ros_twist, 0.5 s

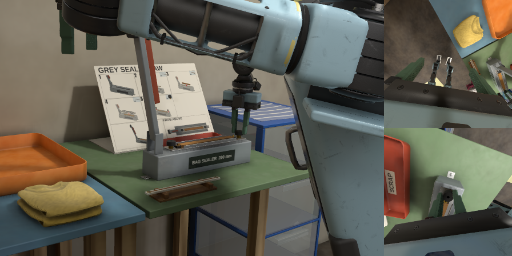R 209 -594 99, 1 1 -100, -96 27 -1, 23. L 496 20 380, 0 0 -100, 0 -100 0, 110. Base. Camera 177 869 441, 12 -97 -23, -99 -13 4

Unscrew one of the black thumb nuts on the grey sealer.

right_twist: {linear: {x: -0.001, y: 0.001, z: 0.000}, angular: {x: -0.04, y: -0.01, z: 2.20}}
right_gripper: {position: 0.016}
left_twist: {linear: {x: 0.000, y: 0.000, z: 0.000}, angular: {x: 0.00, y: 0.00, z: 0.00}}
left_gripper: {position: 0.110}
cmd_vel: {linear: {x: 0.000, y: 0.000}, angular: {z: 0.000}}
